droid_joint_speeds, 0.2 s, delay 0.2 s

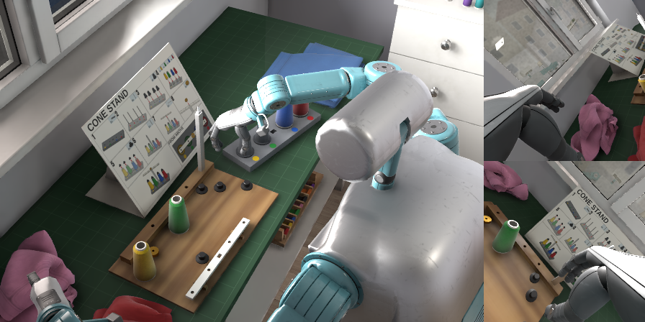R joints 86 47 -75 105 56 -68 43, 584 -183 898, 0 -1 -100, 95 30 0, 50, tips 15 14 124, 24 79 125, 7 79 125. L joints 24 52 28 105 76 -80 -18, 515 459 996, 34 -14 -93, -88 31 -36, 96, tips 15 12 123, 21 -106 124, 4 -106 125. Torso joints 226. Base. Camera -173 812 2034, 43 -59 -69, -81 -59 0

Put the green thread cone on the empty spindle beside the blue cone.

[0.08, -0.61, -0.17, -0.47, 0.06, 0.20, -0.25, 0.47, 0.000, 0.000, 0.000, 0.000, 0.000, 0.000, 0.000, 0.000, 0.000, -0.01, -0.01, 0.00, 0.00, 0.00, 0.01, -0.01, 0.00, 0.000, 0.000, 0.000, 0.000, 0.000, 0.000, 0.000, 0.000, 0.000, 0.004, 0.000, 0.000, 0.00]
